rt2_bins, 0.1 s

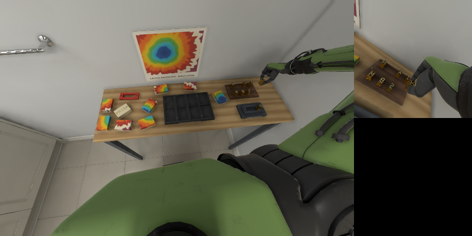R 506 -587 121, 0 1 -100, 100 -7 0, 7, tips 15 31 124, 15 61 125, 7 44 63, -10 42 56. Base. Head -11 63. Camera 113 -13 617, 45 -9 -89, -19 -98 0

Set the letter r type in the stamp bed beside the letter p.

0 128 128 136 128 128 128 255 128 128 128 128 128 128 128 128 128 128 128 128 128 128 128 128 128
